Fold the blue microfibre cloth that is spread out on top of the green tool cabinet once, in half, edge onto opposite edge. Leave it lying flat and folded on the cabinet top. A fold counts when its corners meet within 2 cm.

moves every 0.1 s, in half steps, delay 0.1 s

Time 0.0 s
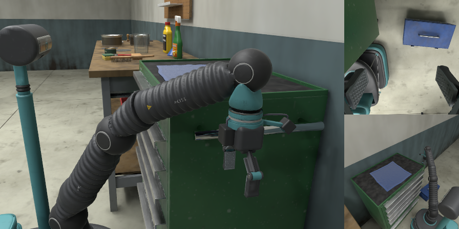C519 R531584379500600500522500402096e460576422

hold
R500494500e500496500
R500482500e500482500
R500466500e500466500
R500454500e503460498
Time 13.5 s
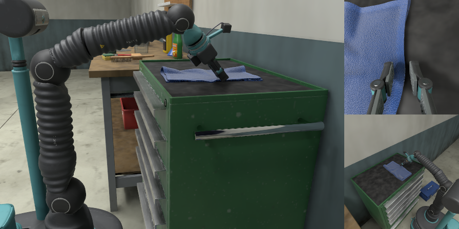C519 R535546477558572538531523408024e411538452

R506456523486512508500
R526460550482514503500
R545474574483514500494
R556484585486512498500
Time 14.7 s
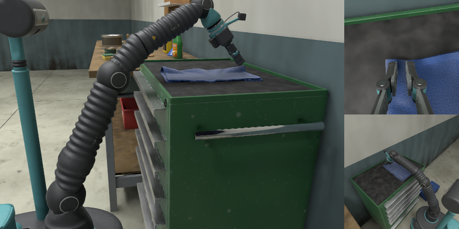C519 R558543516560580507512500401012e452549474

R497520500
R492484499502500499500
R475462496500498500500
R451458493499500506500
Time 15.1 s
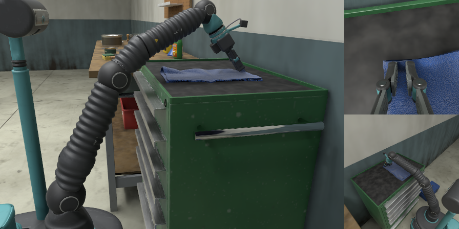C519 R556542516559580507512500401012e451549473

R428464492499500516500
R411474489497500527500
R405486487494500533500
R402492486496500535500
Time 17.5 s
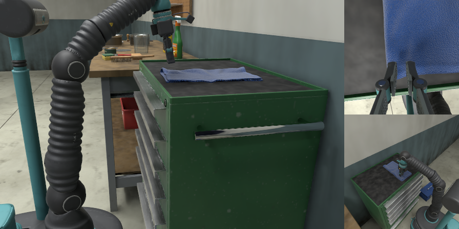C519 R494534506522597502512500401025e421539460

R483442421502500486505
R481458405502500489500
R483476407501500492503
R486488422500500493500
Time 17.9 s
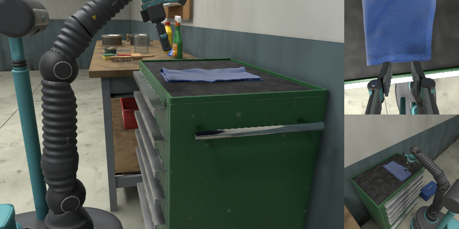C519 R490525488530595505512501401034e412538453

R491494443
R495498469
R499500488
hold
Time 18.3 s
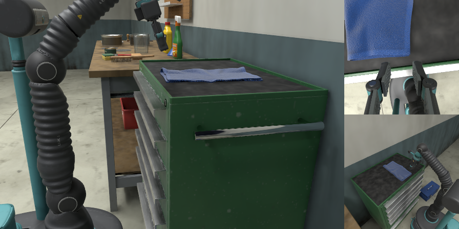C519 R488524480532595504512500401034e408538450

hold
hold
hold
hold
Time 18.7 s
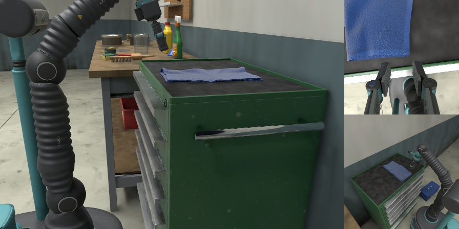C519 R488524480532595504512500401034e408538450

hold
hold
hold
hold
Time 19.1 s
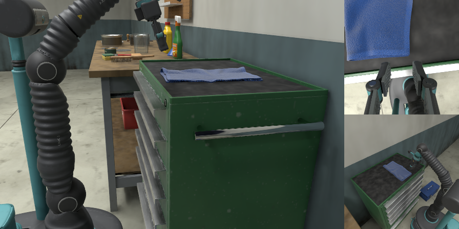C519 R488524480532595504512500401034e408538451

done
